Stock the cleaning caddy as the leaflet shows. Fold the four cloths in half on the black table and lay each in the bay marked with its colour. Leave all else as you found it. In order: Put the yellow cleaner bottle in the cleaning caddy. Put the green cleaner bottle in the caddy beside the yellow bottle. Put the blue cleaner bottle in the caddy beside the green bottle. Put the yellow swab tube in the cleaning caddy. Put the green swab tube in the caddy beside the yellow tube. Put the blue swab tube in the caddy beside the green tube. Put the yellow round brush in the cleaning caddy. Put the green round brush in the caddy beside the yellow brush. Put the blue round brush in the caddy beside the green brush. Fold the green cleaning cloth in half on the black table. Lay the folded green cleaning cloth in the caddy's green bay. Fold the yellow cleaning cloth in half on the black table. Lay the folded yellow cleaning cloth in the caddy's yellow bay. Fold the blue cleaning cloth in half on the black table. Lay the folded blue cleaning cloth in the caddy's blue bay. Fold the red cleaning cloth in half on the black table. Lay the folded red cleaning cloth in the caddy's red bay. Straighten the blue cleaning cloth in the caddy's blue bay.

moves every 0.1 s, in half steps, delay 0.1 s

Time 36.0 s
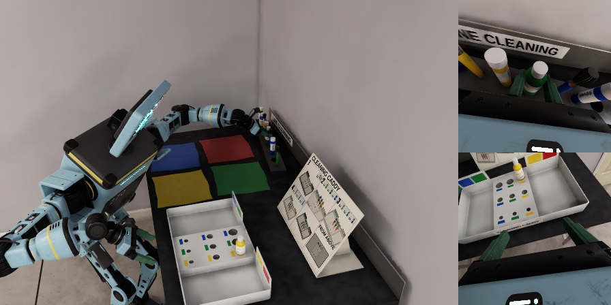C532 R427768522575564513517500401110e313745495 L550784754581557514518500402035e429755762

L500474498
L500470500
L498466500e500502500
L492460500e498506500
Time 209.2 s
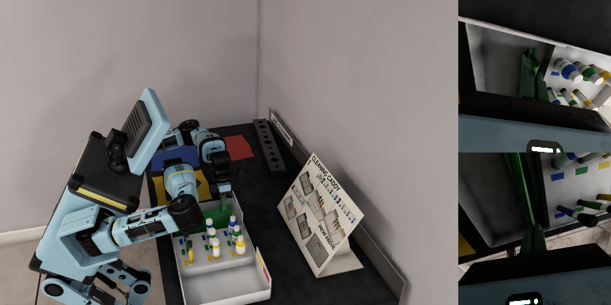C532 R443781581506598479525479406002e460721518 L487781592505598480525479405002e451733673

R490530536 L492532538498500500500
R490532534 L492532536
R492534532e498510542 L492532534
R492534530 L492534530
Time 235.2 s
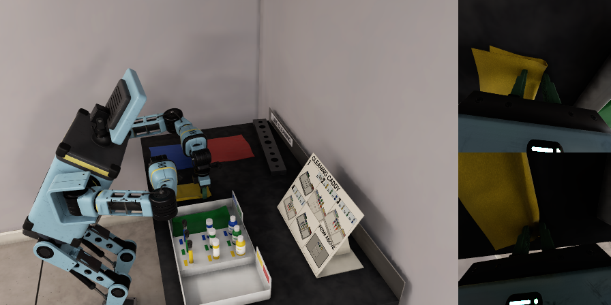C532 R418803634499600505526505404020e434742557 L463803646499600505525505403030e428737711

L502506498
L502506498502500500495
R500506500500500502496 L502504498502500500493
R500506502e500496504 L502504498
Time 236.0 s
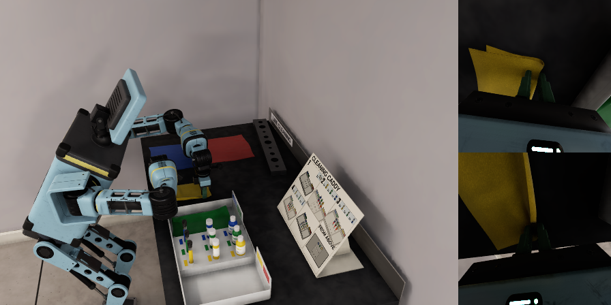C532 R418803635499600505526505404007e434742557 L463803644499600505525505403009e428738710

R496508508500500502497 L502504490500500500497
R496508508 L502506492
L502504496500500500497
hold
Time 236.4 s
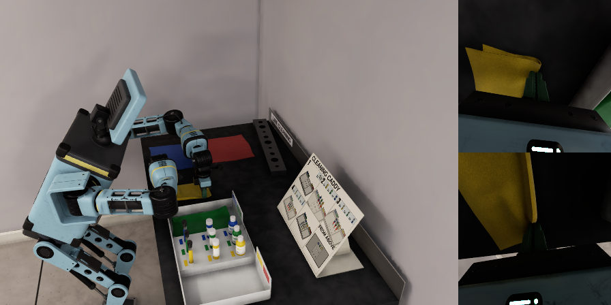C532 R418803636499600505526505403003e434742558 L464803643499600505525505403000e428738708

R496508502500500500497
hold
hold
R496508504500500502504 L500502500498500500500
L500498500496500500500
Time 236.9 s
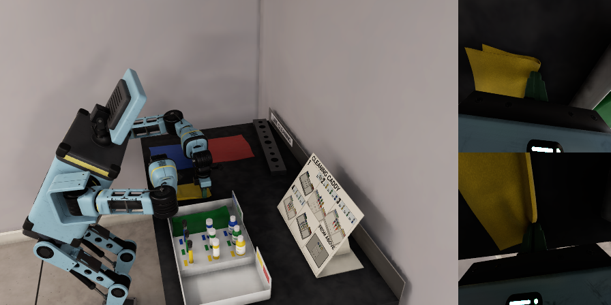C532 R418803636500600505525504403002e434741559 L464803643499600506525506403000e428738708

L500494500496500498500
L500488502494500498510
L500488504494500498500
L500492508494500500518
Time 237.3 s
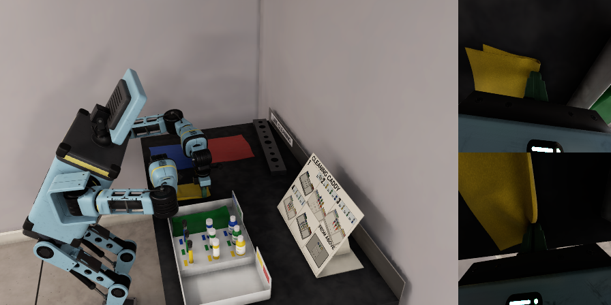C532 R418803636499600504525504403003e434741559 L464802642499600502525502403005e428737710

L498496510496500500500
L496498512496500498506
L498502510
L500506508498500500500
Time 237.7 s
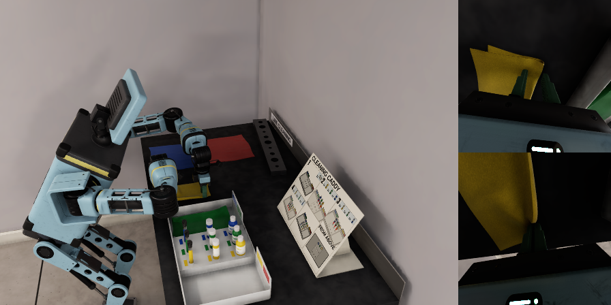C532 R418803636499600504525504403003e434741559 L463800644500600499525499403029e427737714

L500510504
L500510502
L500510500e500498498
L500510500
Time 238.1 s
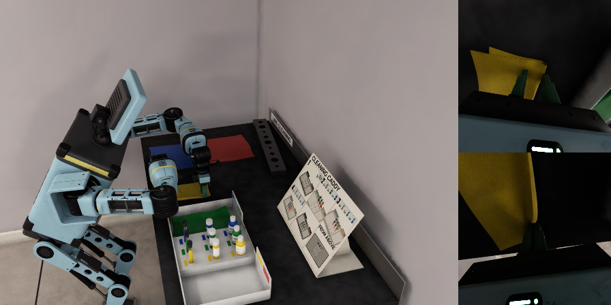C532 R418803636499600504525504403003e434741559 L463802645500600498525498403029e427738715

L500506500
L500508500
hold
hold
L500508500498500500495
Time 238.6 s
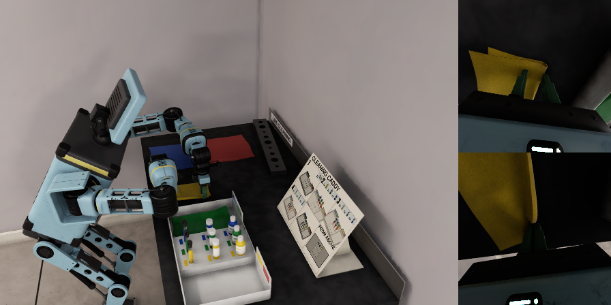C532 R418803636499600504525504403003e434741559 L463803645501600498525498403029e427738715

L500508498
L502508496500500500494
L502508494500500502493
L502508494
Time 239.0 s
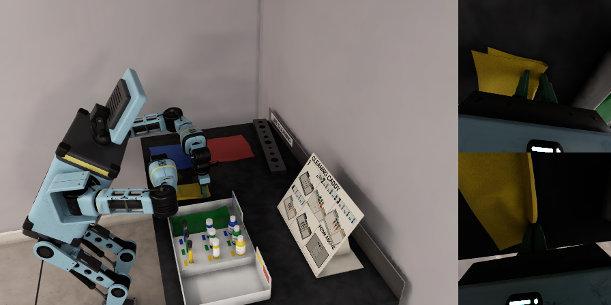C532 R418803636499600504525504403003e434741559 L463803645501600499526499403018e427738714

L500508494498500500497
L500508494
L500508494498500500494
L502508490
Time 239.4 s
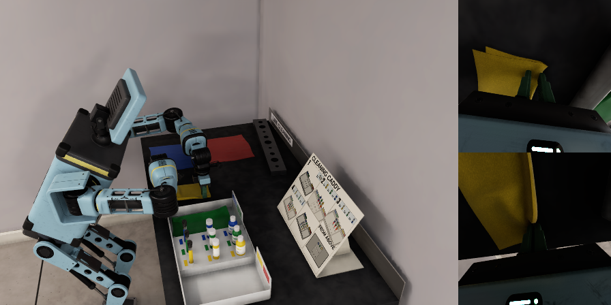C532 R418803636499600504525504403003e434741559 L463803644501600499526499403015e427738713

L502508488498500502497
L502508490
L502508494498502500497
hold
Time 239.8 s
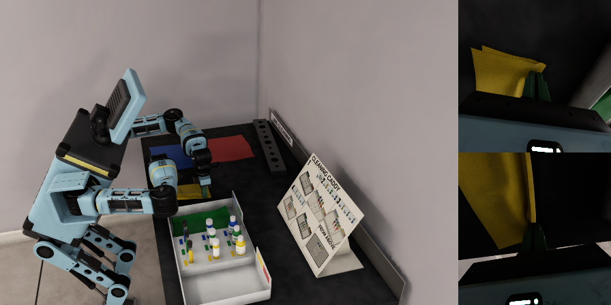C532 R418803636499600504525504403003e434741559 L464803643500600498526498403000e428738712

hold
hold
L500504496500500500500
L500500496
L500494498
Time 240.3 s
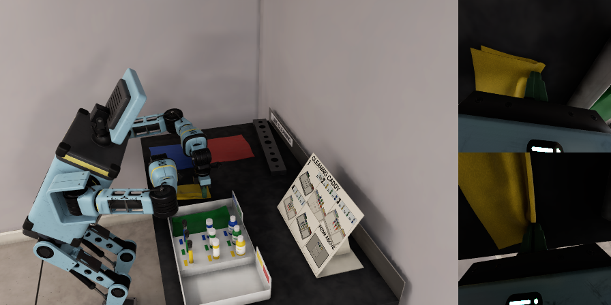C532 R418803636499600504525504403003e434741559 L464803642501600499525499403000e428738712

L500488500500500502510
L500488502502500502500
L500492500504500500526
L500496500504500500500
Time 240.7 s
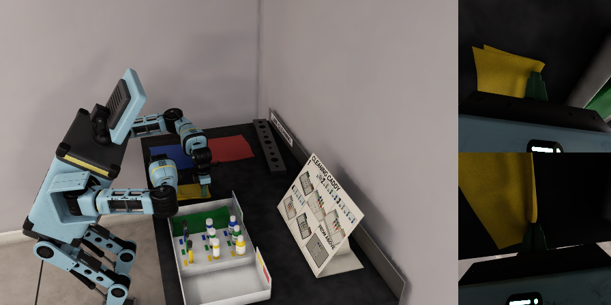C532 R418803636499600504525504403003e434741559 L464801642500600500525500403000e428737711

L498500502502500500533
L498504502502500502500
L500506502
L500510500
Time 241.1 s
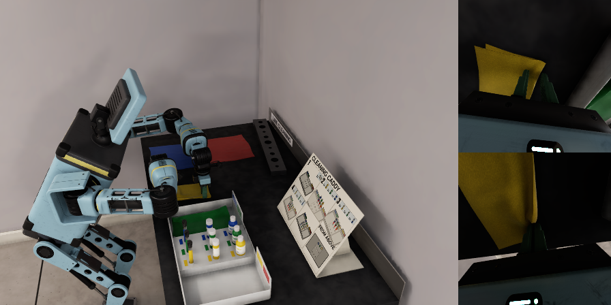C532 R418803636499600504525504403003e434741559 L463801643499600502525502403031e428736710

L500512500
L500512500
L502510500
L500508500
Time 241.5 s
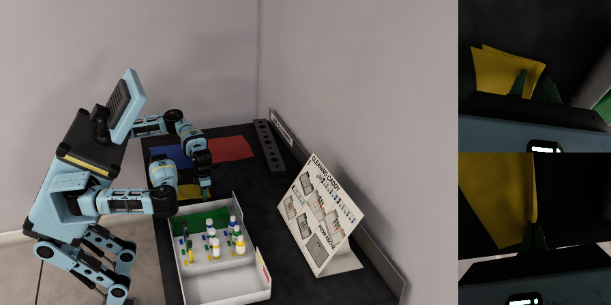C532 R418803636499600504525504403003e434741559 L463803642499600502525502403033e428738710

L500508502
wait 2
L500508502500500500497
L500508502500500500493
L500508502
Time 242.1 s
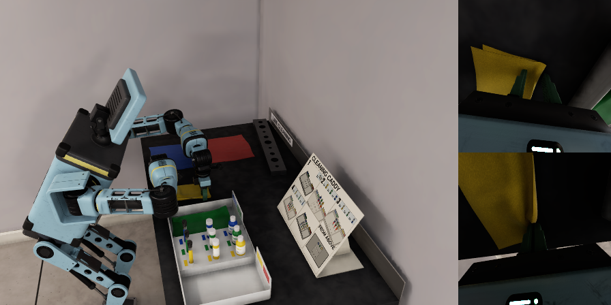C532 R418803636499600504525504403003e434741559 L463803643499600503526503403030e428738710

L500508502498502500495
hold
L500508502498500500496
hold
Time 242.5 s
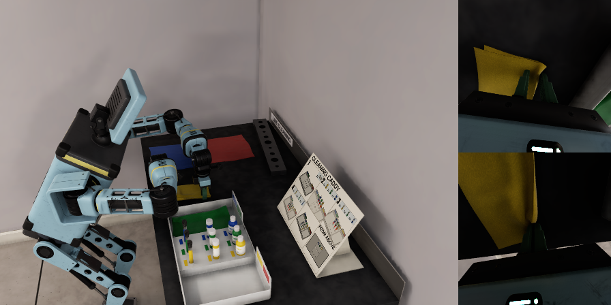C532 R418803636499600504525504403003e434741559 L463803643499600502525502403022e428738710

L500510502500500500497
L500510504
L500508504500500502495
L500508506
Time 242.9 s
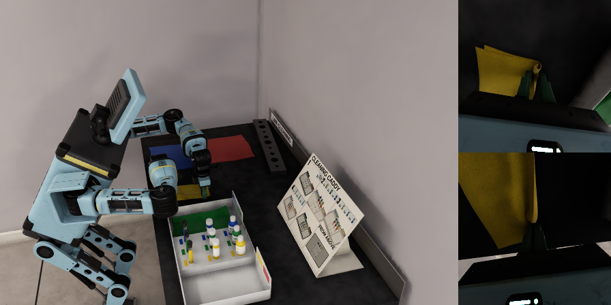C532 R418803636499600504525504403003e434741559 L463803643500600502525502403016e428738710

L500510506500500500496
L500510508
L500510510500500500497
hold
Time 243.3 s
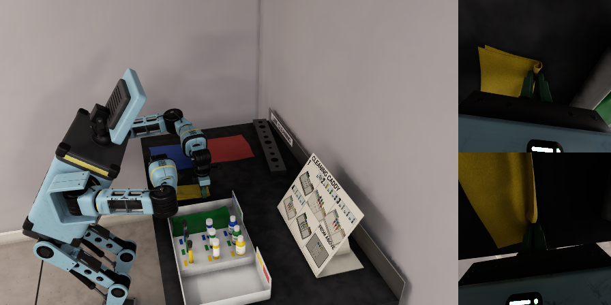C532 R418803636499600504525504403003e434741559 L463803643500600502525502403008e428738711

hold
hold
R498502502 L500504510502498502497
R496496504 L500496510502498502504
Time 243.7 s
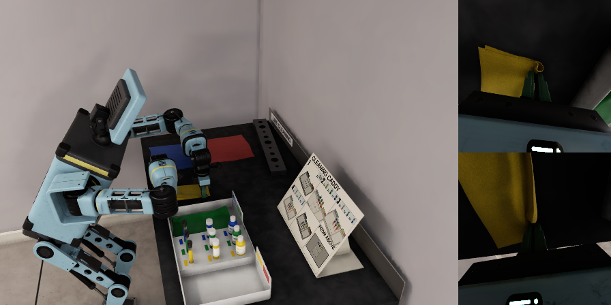C532 R418803636499600505525505403003e434741559 L463803644500600501525501403005e428738712

R496484506 L500484510500500500504
R496470506498498500500 L500474508
R498464506496500500500 L500466506
R498462506496500500500 L500462506
